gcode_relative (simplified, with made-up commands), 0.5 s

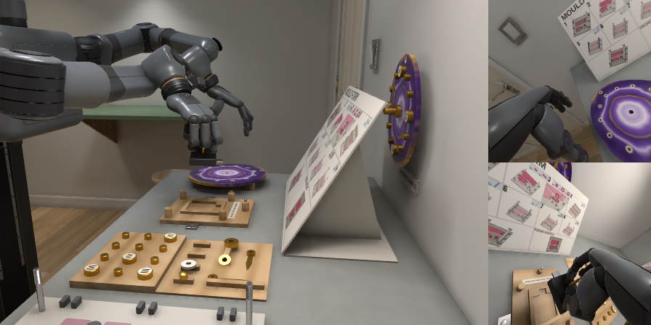R 519 -76 119, 7 -6 -100, 75 -65 9, 0, tips 16 35 107, 24 53 109, 6 45 64, -13 42 57. L 504 261 114, 0 0 -100, -98 -22 0, 82, tips 17 3 123, 28 -96 125, 6 -96 125, -17 -96 121. Base. Camera 748 -877 313, -17 95 -25, 98 18 0

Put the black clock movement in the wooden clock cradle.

T1 G91 G1 X0.0 Y0.1 Z0.0 A0.0 B0.0 C0.0 S0.3
T2 G91 G1 X0.2 Y0.0 Z-0.4 A-0.3 B-0.1 C0.0 S81.5
M100 (base) -14.7 0.1 0.2
